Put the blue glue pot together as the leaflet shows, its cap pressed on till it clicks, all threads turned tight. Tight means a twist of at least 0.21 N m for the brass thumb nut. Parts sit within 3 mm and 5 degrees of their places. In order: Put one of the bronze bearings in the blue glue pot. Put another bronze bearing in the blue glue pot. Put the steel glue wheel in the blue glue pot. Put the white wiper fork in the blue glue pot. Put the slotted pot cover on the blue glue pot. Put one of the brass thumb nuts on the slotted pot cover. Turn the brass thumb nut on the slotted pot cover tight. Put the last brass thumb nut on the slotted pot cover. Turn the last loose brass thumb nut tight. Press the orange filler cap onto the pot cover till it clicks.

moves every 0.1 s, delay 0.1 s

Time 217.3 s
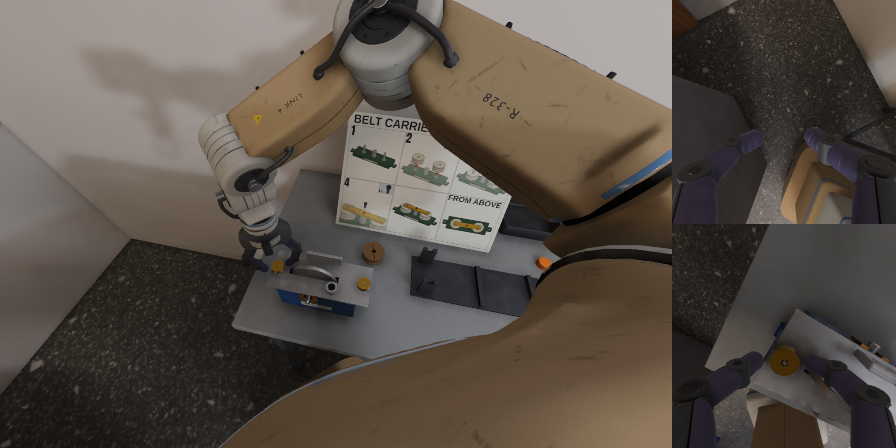C553 R469626320500600500588500548036t500473646i500526646e514524323 L366605256473594521560500580036t500527646i500474646e367526195 E471553

R502499500500438501500e500500500
R502499500500439500500e498499498
R501499499501438500500
R501499499501439500500
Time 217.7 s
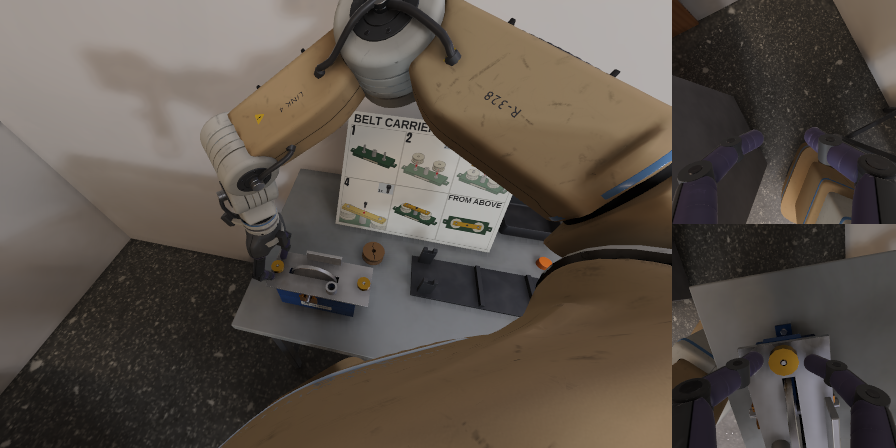C553 R469626320500600500518500598036t500473646i500526646e514522322 L366605256472594521560500580036t500527646i500474646e367526195 E471553

R501500499500453500500t500505500i500496501
R502500500500476500500
Rt500505500i500496500
Rt500504500i500494500
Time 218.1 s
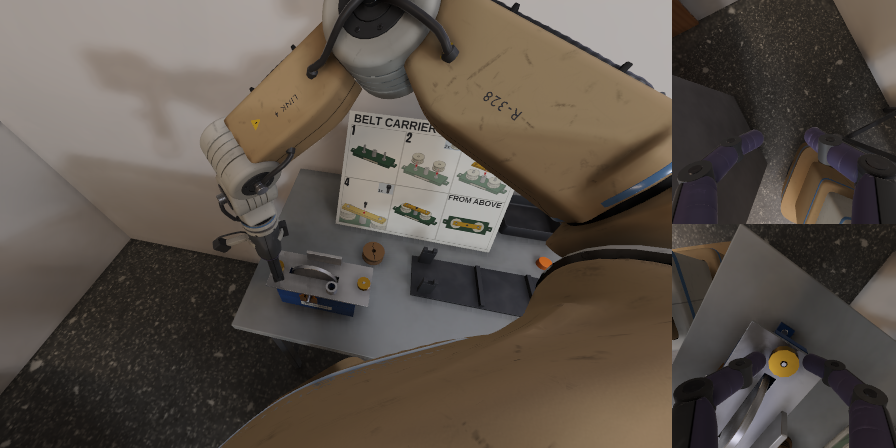C553 R469626320500600500464500593029t500477646i500523647e513520321 L366605256473594521560500580036t500527646i500474646e367526195 E471553

Rt500507498i500489497
Rt500516494i500477491
hold
R501499500500512500500i500480492
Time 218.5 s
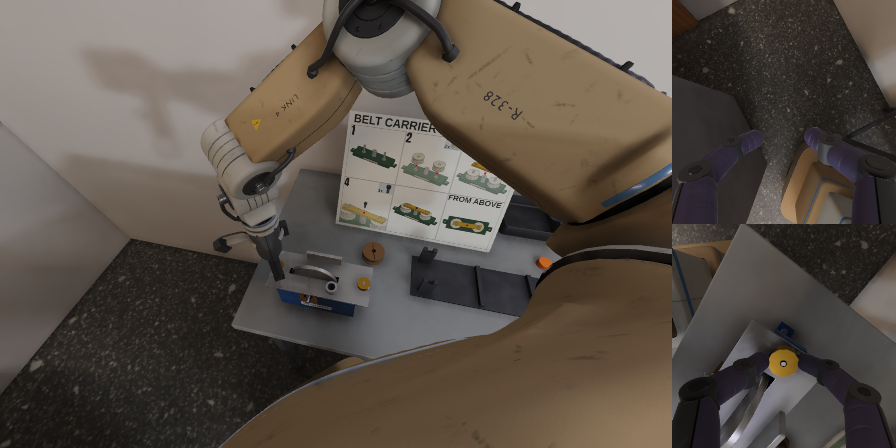C553 R469626320500600500464500593022t500480646i500519646e513520321 L366605256473594521560500580036t500527646i500474646e367526195 E471553

R501499499499533500500i500481493
R501499499499550501500t500514495i500482493
R501498499500558501500
R501498499500560500500
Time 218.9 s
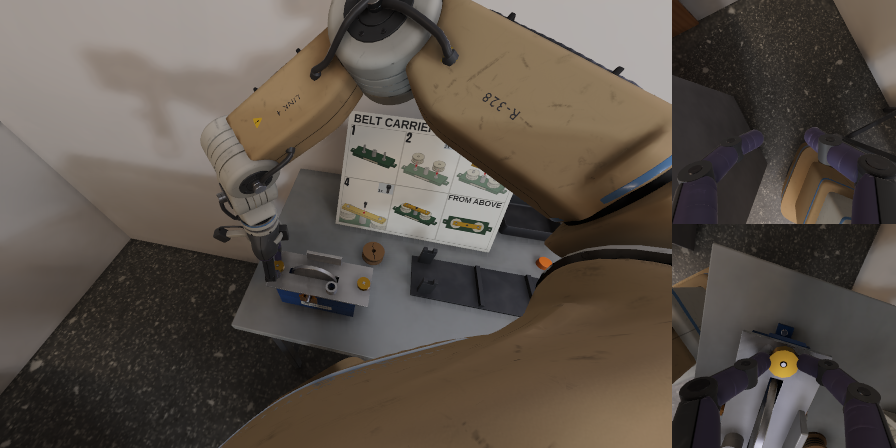C553 R469626320500600500516500599021t500481645i500518646e515524324 L366605256473594521560500580036t500527646i500474646e367526195 E471553

R501499499500560500500
R501499499500562500500t500512496
R501499499500562500500i500482493
R501499499499562500500t500511496
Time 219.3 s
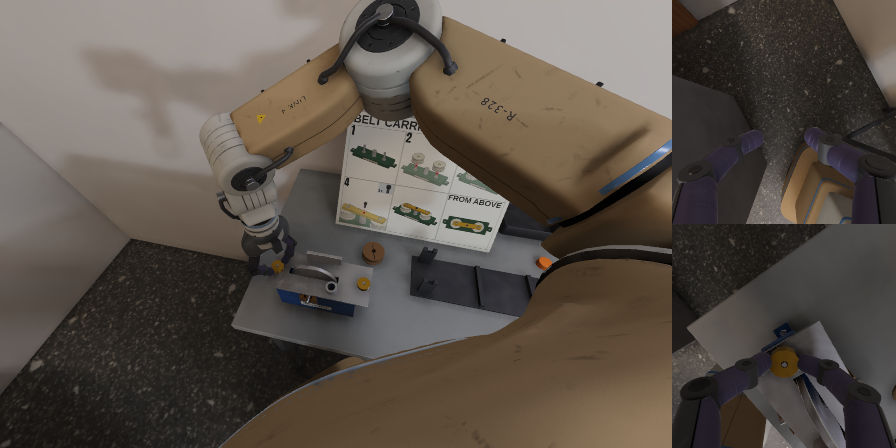C553 R469626320500600500586500551021t500481645i500519646e516530326 L366605256473594521560500580036t500527646i500474646e367526195 E471553

R501499499499561500500i500483494
R501499499500561500500t500510496e500510502
R501498499500561500500i500484494e499503500
R501499499500561500500t500510497e498500499
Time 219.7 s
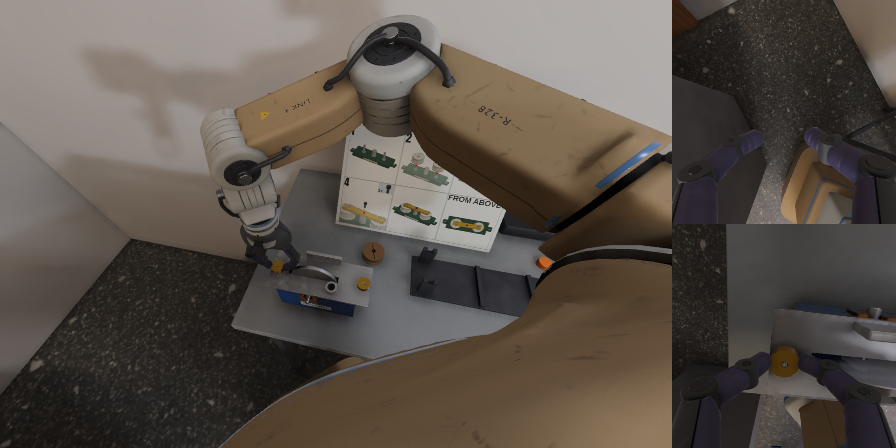C553 R469626320500600500593500465022t500481645i500519646e517534327 L366605256473594521560500580036t500527646i500474646e367526194 E471553

R501499499500561500500e498499499
R501498499500562500500
R500499499500562500500e497502500
R500499500500561500500t500509497i500486495e496497498
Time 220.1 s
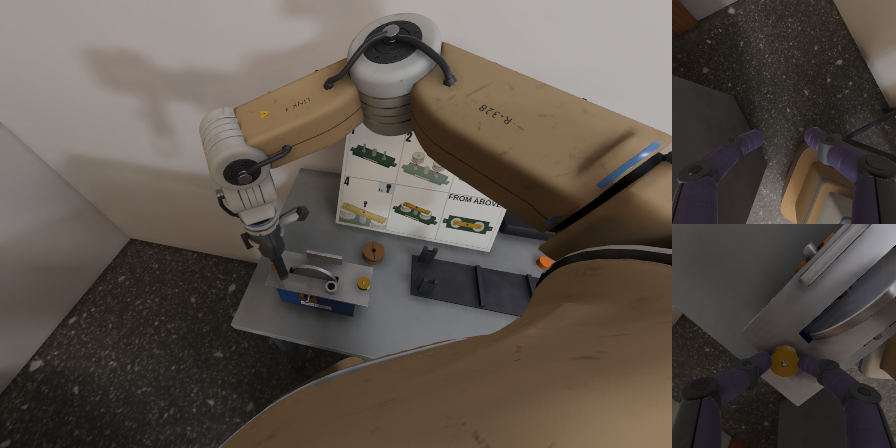C553 R469626320500600500532500405021t500481646i500519646e517534327 L366605256473594521560500580036t500527646i500474646e367526195 E471553

R501499500500562500500t500508497i500487496e497497498
R501499499500561500500e498501500
R501499499500562501500i500488496e500501499
R501499500500561501500t500508497e500502501
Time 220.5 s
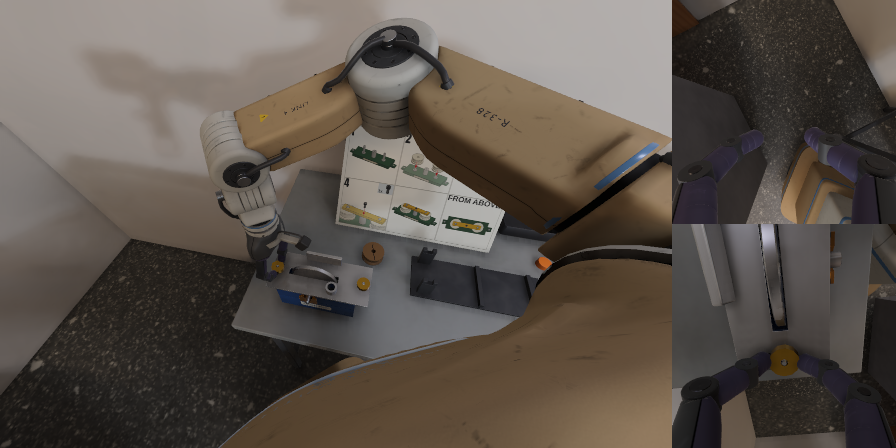C553 R469627320500600500446500416022t500481646i500519646e517534327 L366605256473594521560500580036t500527646i500474646e367526195 E471553

R501499500499560500500e498501500
R501499499499560500500e498500499
R501499499500561500500e498501499
R501498499500562500500e498499499
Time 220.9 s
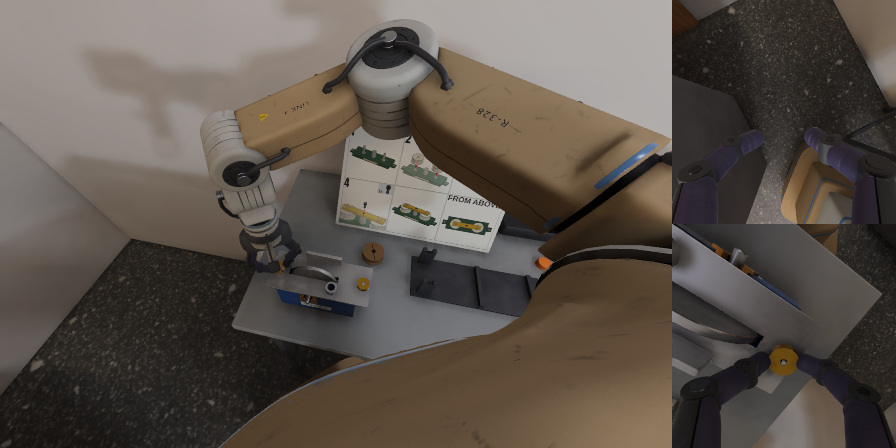C553 R468627320500600500401500489021t500480646i500518646e517534327 L366605256473594521560500580036t500527646i500474646e367526195 E471553

R501499499500561501500t500510497i500488496
R501499499500547501500t500505498i500494498
R501498499t500501500i500501500
R501497499500491500500t500498500i500502500
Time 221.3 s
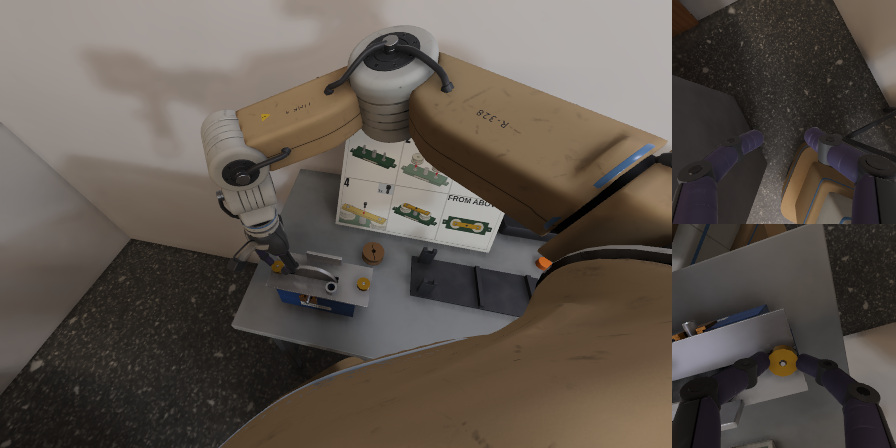C553 R468627320500600500419500559022t500480646i500518646e517536327 L366606256473594521560500580036t500527646i500474646e367526195 E471553

R501496499500466500500t500496500i500504500
R501497500500450500500t500495499i500506500e496487496
R502498500500443500500t500495499i500506500
R503498500500440500500t500497500
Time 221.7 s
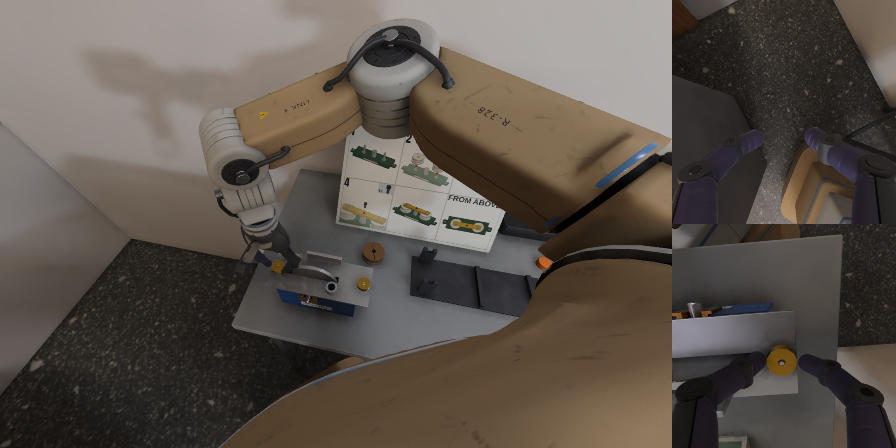C553 R468626320500600500401500511032t500475646i500523646e517531327 L366605256473594521560500580036t500527646i500474646e367526195 E471553

R503498499500440500500t500499500e496486495
R502498499500438500500
R501499499500439500500t500501500
R501499500500439501500
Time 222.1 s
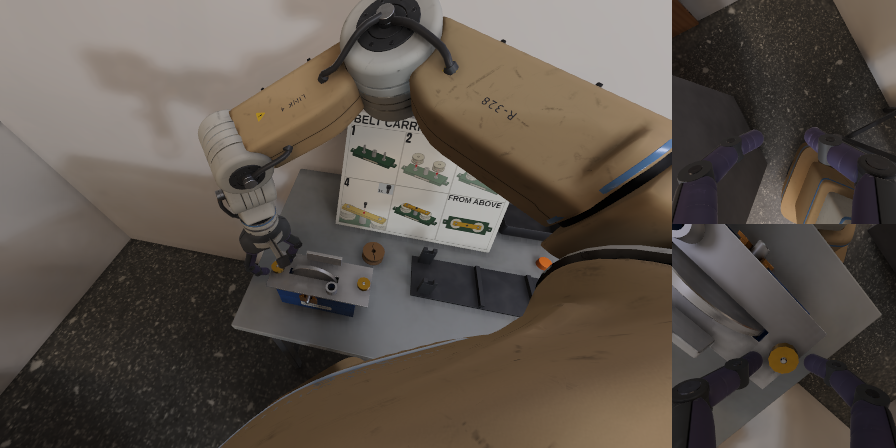C553 R469626320500600500429500430037t500473646i500526646e515526324 L366605256472594521560500580036t500527646i500474646e367526195 E471553

R502499500500440501500
R502498500501439500500e498499498
R502498499501439500500
R502499499500438500500e499503500
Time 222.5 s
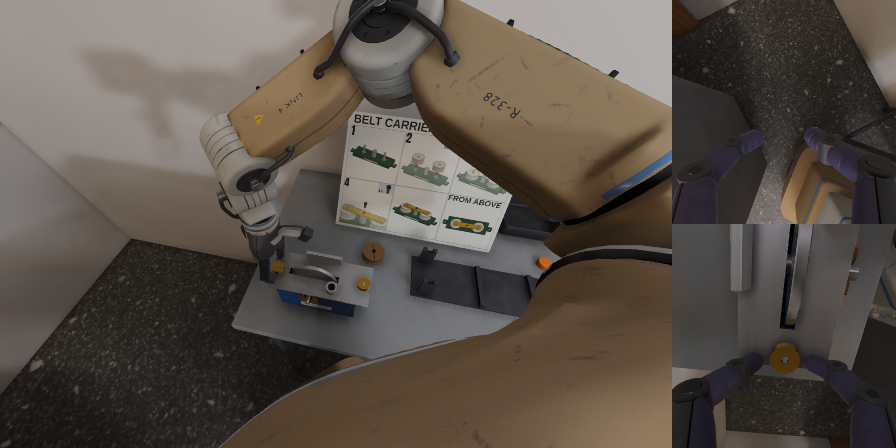C553 R469626320500600500510500400036t500473646i500526646e514524323 L366605256473594521560500580036t500527646i500474646e367526195 E471553

R501499499500440500500
R502499500500439500500e498503499
R502499499500440500500e499504500
R502499500500438501500e500504501
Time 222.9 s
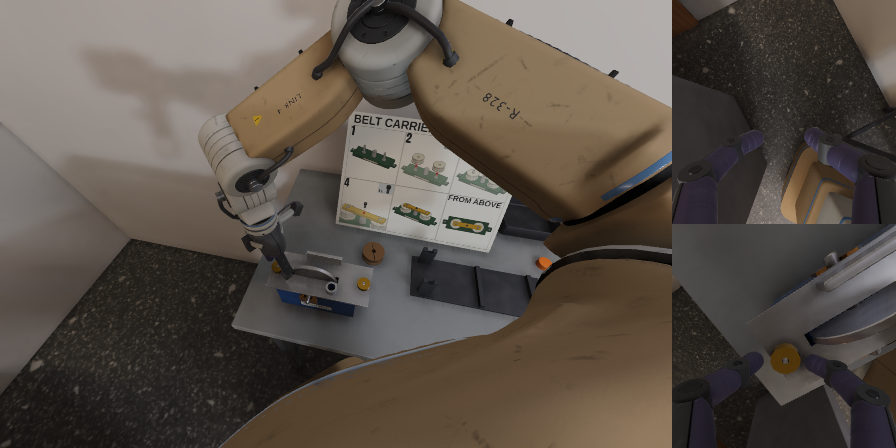C553 R469626320500600500583500444036t500473646i500526646e514524323 L366605256473594521560500580036t500527646i500474646e367526195 E471553

R501498499500439501500e499499499
R502499500501440501500e498499498
R502499499501438501500i500501501e498503499
R502499499500439500500e499504500
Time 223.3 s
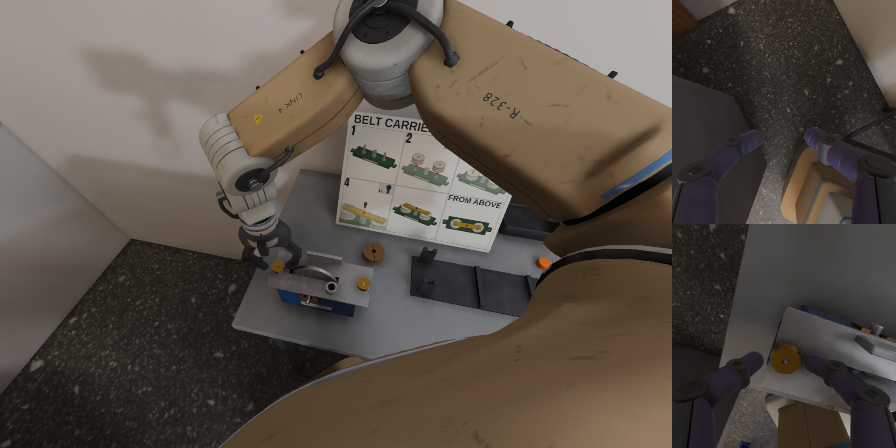C553 R469626320500600500596500530036t500473646i500526646e515524323 L366605256473594521560500580036t500527646i500474646e367526195 E471553

R501499500500439500500
R501499500500439500500e498499498
R502498499501440501500
R502499499500439501500
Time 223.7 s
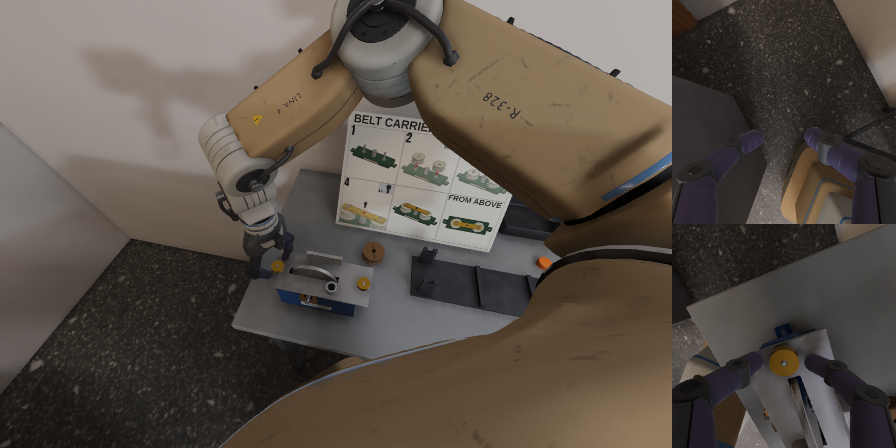C553 R468626320500600500537500593037t500473646i500526647e514523323 L366605256473594521560500580036t500527646i500474646e367526195 E471553

R502500500500439500500
R501500500500453500500t500504500i500494500
R501500499500475500500
Rt500504500
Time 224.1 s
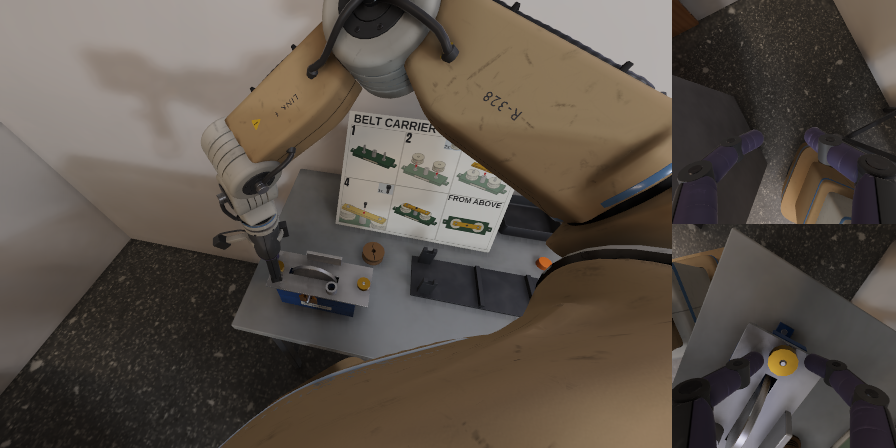C553 R469626320500600500464500593033t500475646i500524647e512519320 L366605256473594521560500580036t500527646i500474646e367526195 E471553

R502499500t500504500i500495499
R502499500t500502500i500495499
Rt500510497i500483494
Rt500517493i500474489
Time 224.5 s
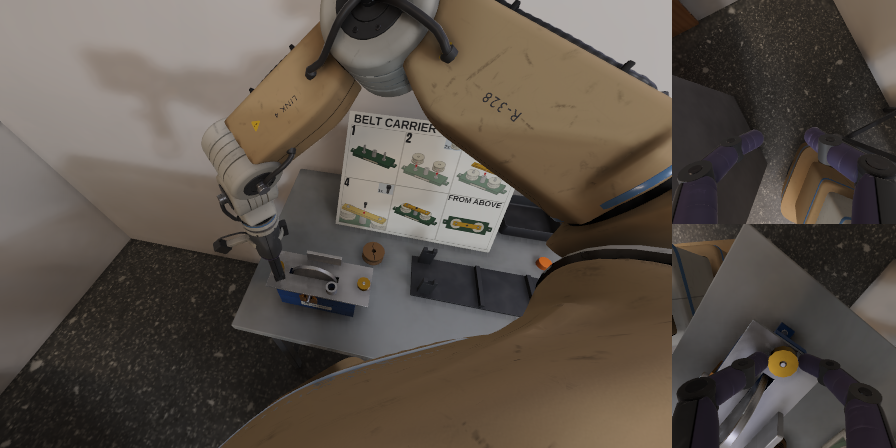C553 R468627320500600500462500592024t500479646i500519647e512519320 L366605256473594521560500580036t500527646i500474646e367526195 E471553

R502499499500508500500t500524489i500465481
R502499499500521500500t500525488i500463479
R502498500500536500500t500527486i500460475
R502498499500549500500t500527486e506516510
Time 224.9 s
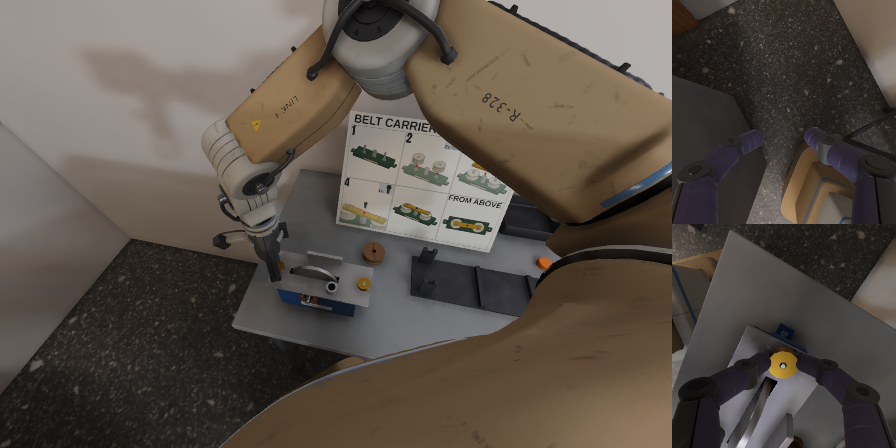C553 R468627320500600500489500599020t500481645i500518646e513521321 L366605256473594521560500580036t500527646i500474646e367526195 E471553

R503498499500556500500
R503498499500558500500t500526487
R503498498500558500500
R503498498500558500500
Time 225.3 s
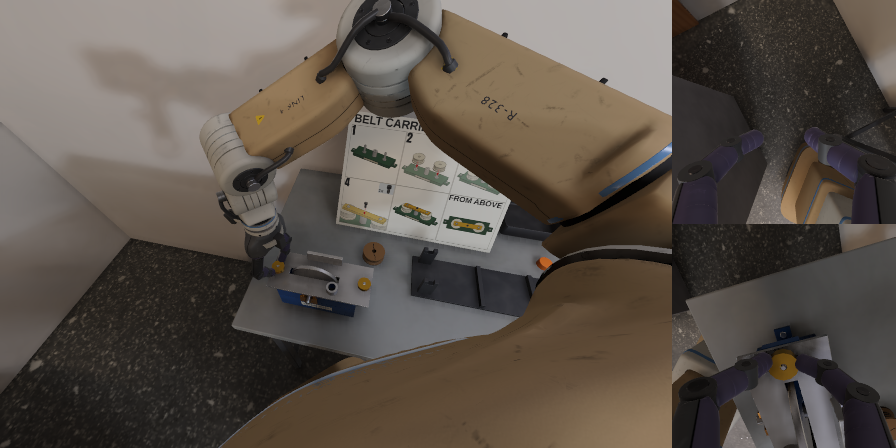C553 R469627320500600500567500575019t500482644i500517646e516528325 L367605256473594521560500580036t500527646i500474646e367526194 E471553

R503498497499558500500
R502498497499558500500
R502498496499558500500
R501498496500559500500e499510500
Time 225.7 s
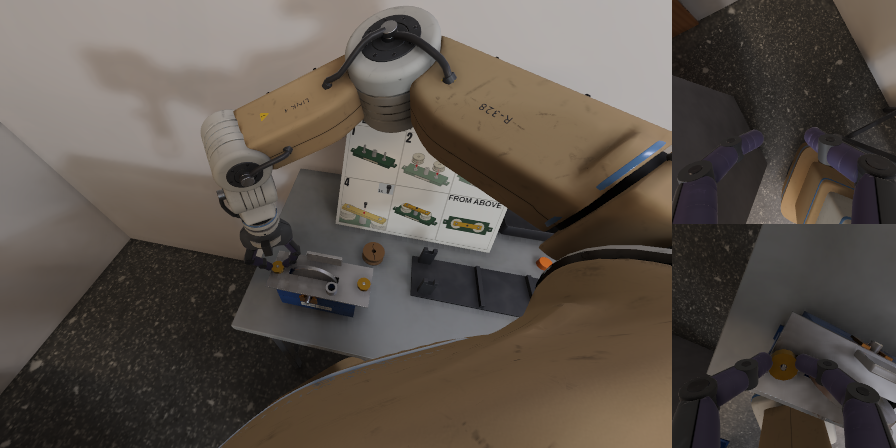C553 R469627321500600500600500500019t500482644i500517645e517533327 L366605255472594521560500580036t500527646i500474646e367526194 E471553

R500498496500559500500e497503500
R499498496499558501500e498499499
R499498497499558501500e498498499
R498498497500558501500
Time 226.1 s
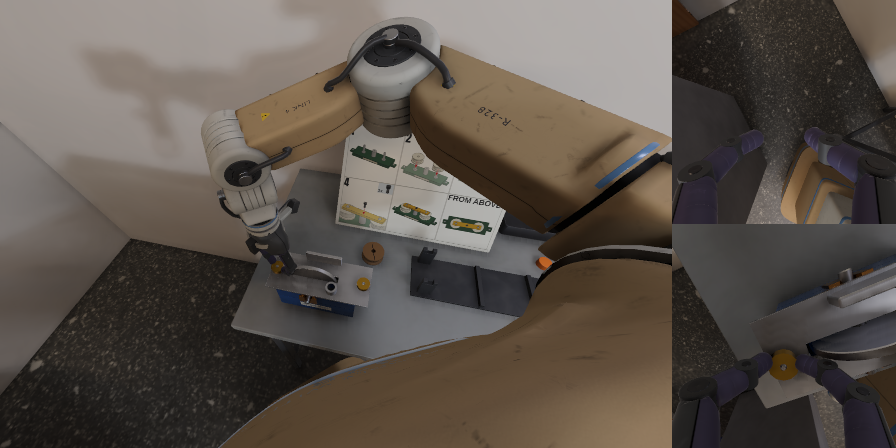C553 R469627320500600500566500425019t500482644i500517645e517534327 L366606255472594521560500580036t500527646i500474646e367527194 E471553

R498498497500559501500e499502499
R497498498500558501500e497498498
R497497499500549501500
R497498500500533501500
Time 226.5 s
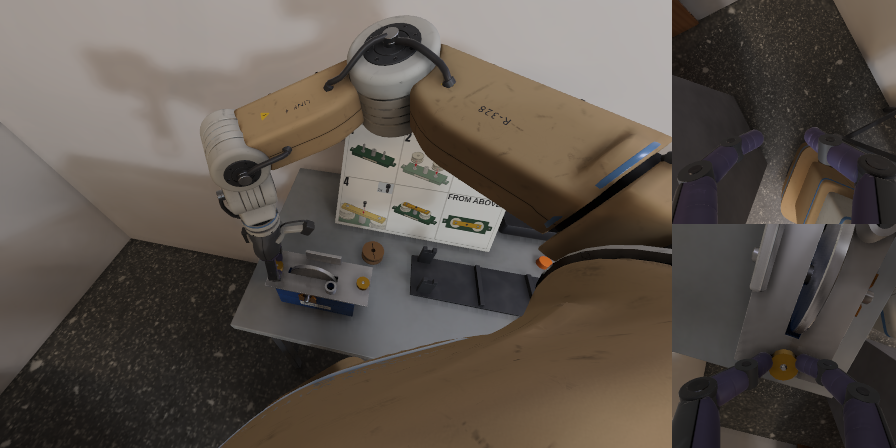C553 R469627320501600500492500400019t500482644i500517645e517535327 L366605256472594521560500580036t500527646i500474646e367526195 E471553

R497498501500524501500e498500499
R497498501500524501500e497494498
R497497501500526501500
R497497501500527501500
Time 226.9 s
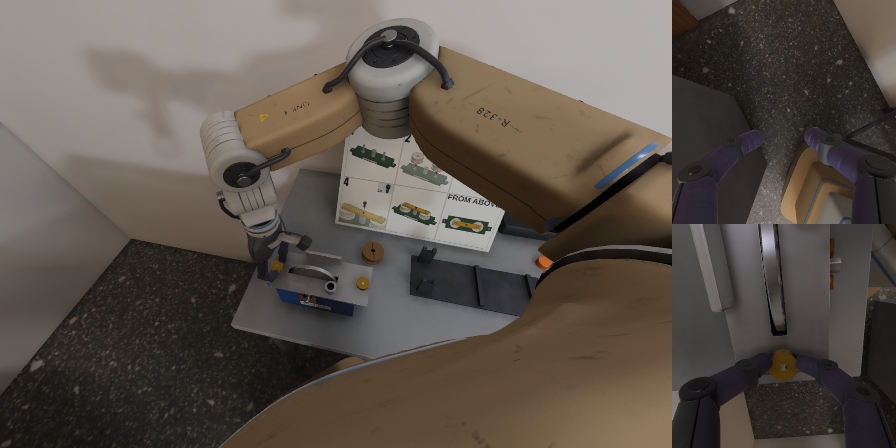C552 R469627320501600500457500410019t500482644i500517645e516534327 L366605256472594521560500580036t500527646i500474646e367526195 E471553

R498498502500527501500e499498500
R498498502501527501500
R498497502501528501500
R498498502501528501500e499500498
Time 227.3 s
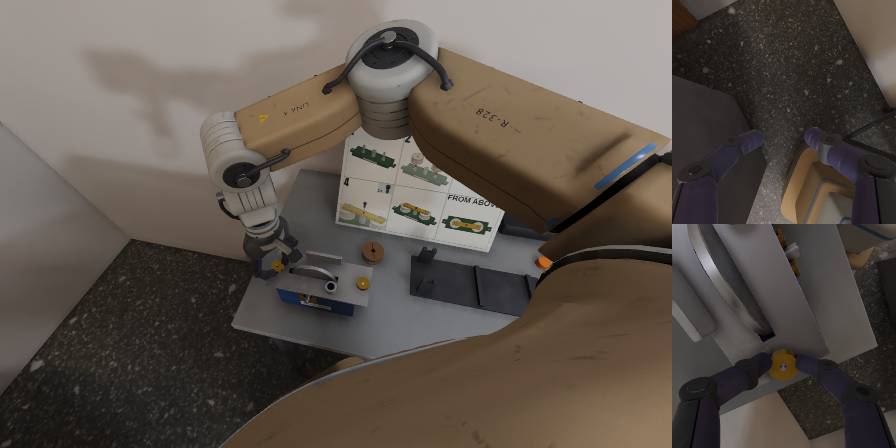C552 R469627320501600499426500433019t500482644i500517645e517535328 L366605256473594521560500580036t500527646i500474646e367526195 E471553

R499498503501527501500
R499497503501527501500e499498500
R499498503500527501500
R499498503501528501500e498496499
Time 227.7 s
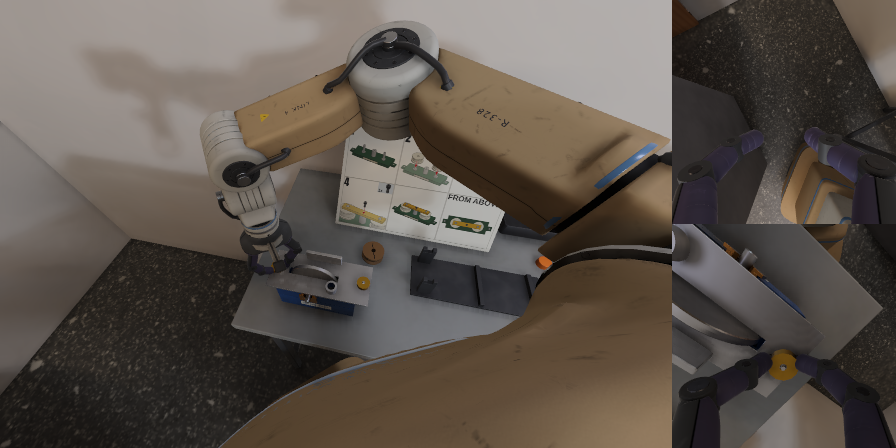C552 R469627320500600499406500466019t500482644i500517645e517535328 L366605256473594521560500580036t500527646i500474646e367526195 E471553

R500498504501528501500
R500498504501527500500
R500498504501528500500e498498500
R501498504501528501500e499495500
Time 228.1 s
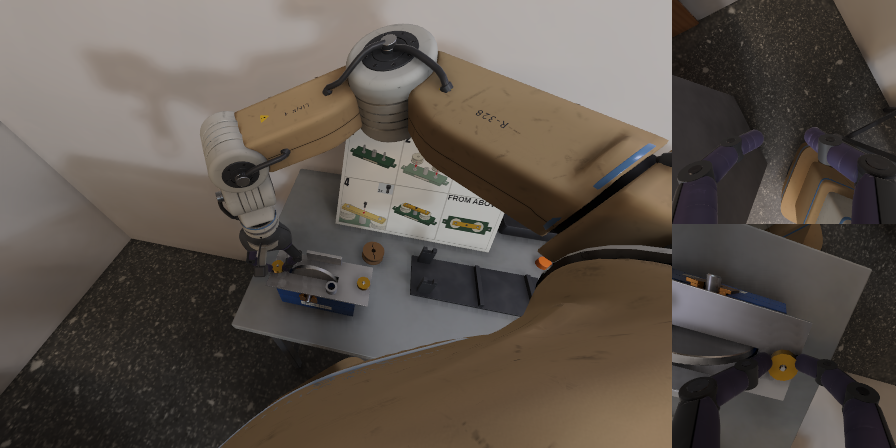C552 R468627319500600499400500505019t500482644i500517645e517534327 L366605256473594521560500580036t500527646i500474646e367526196 E471553

R502497504501525501500
R502498505501518500500
R502498505501512500500
R502498503501510500500
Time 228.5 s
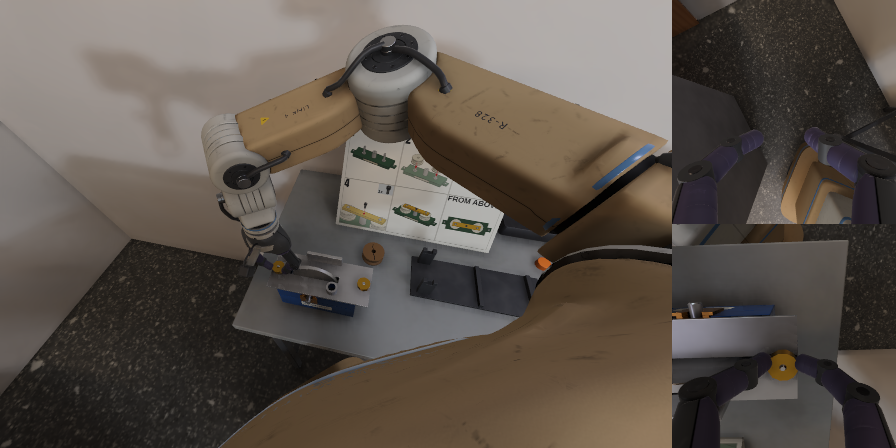C552 R468628320500600500405500531019t500481645i500517645e517536328 L366606256473594521560500580036t500527646i500474646e367526196 E471553

R502498502500510500500e498497499
R502498502500510500500
R502498502501513500500
R502498502501520500500e498499500
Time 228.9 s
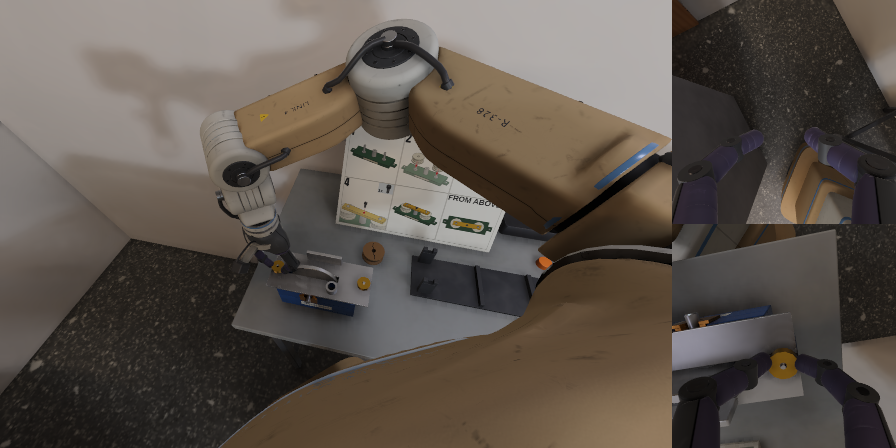C553 R469627320500600500411500545019t500481645i500517645e517535327 L366605256473594521560500580036t500527646i500474646e367526195 E471553

R502498501500520501500
R502498501
R502498501501504500500
R502499499500498500500
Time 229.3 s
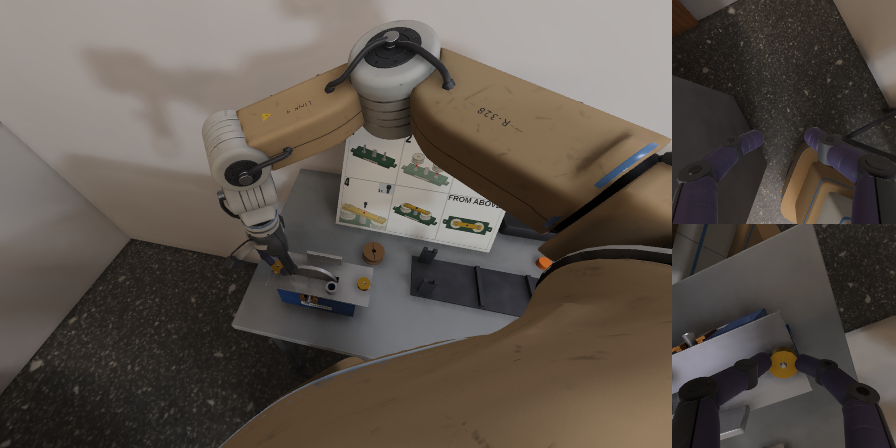C553 R469627320500600500420500560019t500481645i500517645e517535327 L366605256473594521560500580036t500527646i500474646e367526195 E471553

hold
hold
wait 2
Rt500514494i500478491
Rt500499500i500499500
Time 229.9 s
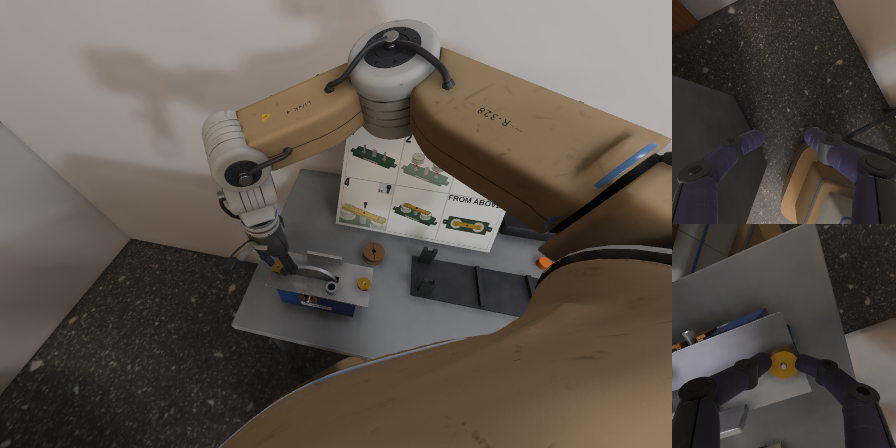C553 R469627320499600499418500557020t500481645i500517645e518534327 L366605256473594521560500580036t500527646i500474646e367526195 E471553

Rt500498500i500502500
Rt500496500i500503500
Rt500497500i500503500
hold
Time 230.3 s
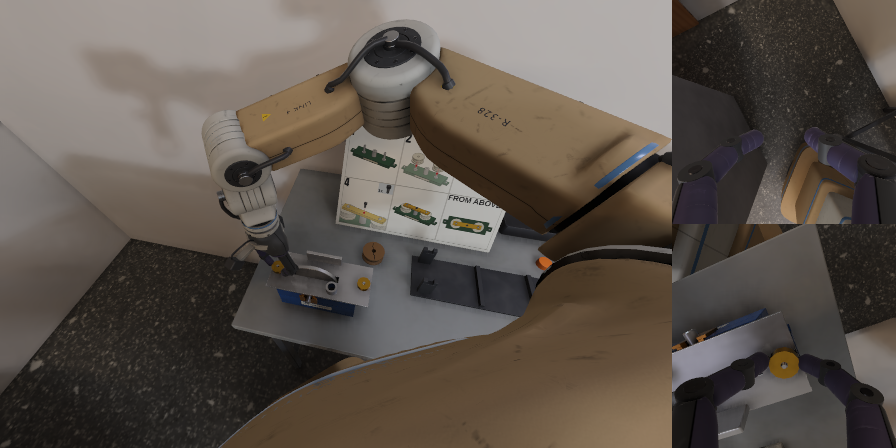C553 R469627320500600499418500558027t500477645i500521646e518535327 L366605256473594521560500580036t500527646i500474646e367526195 E471553

hold
Ri500503500
Rt500498501
Ri500503500
Rt500498501i500502501
Rt500498501
